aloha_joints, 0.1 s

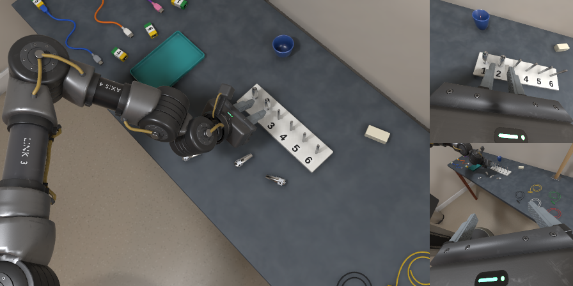R joints 82 34 -52 108 -65 20 -102, 498 -35 323, -4 86 -50, 100 8 5, 110. L joints 91 100 -118 117 -26 -52 -54, 400 689 64, 55 56 -62, 71 -71 -1, 27. Torso joints 660. Camera 444 253 1038, -13 34 -93, 99 5 -12
[1.595, 1.748, -2.057, 2.037, -0.449, -0.909, -0.949, 0.24, 1.423, 0.592, -0.902, 1.888, -1.137, 0.357, -1.775, 1.00, 0.660]

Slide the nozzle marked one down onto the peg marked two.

[1.627, 1.800, -1.898, 2.161, -0.766, -0.930, -0.776, 0.61, 1.423, 0.591, -0.903, 1.887, -1.137, 0.357, -1.776, 1.00, 0.660]
